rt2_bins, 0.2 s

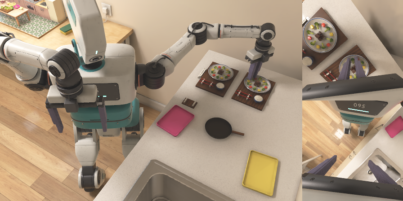R 372 5 278, 0 0 -100, 0 100 0, 128. L -117 739 37, 0 0 -100, -44 90 0, 17. Base. Camera 929 210 991, -68 1 -73, 2 100 0

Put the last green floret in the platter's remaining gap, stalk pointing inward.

0 128 128 128 128 128 128 0 134 129 139 128 128 128 141 128 128 128
